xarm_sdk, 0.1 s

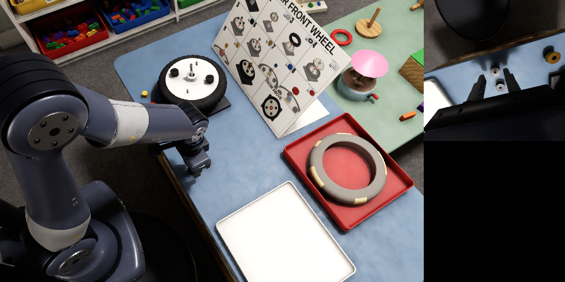R 385 64 43, -1 0 -100, -1 100 0, 42. Base. Camera 249 -266 843, 24 41 -88, 86 -51 0
arm.set_servo_cartesian([385.2, 63.6, 42.7, -180.0, -0.8, -179.5])
arm.set_gripper_position(321)
base.move(0.0, 0.0, 0.0)

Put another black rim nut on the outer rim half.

arm.set_servo_cartesian([385.5, 63.9, 40.9, -180.0, -0.7, -179.5])
base.move(0.0, 0.1, 0.0)
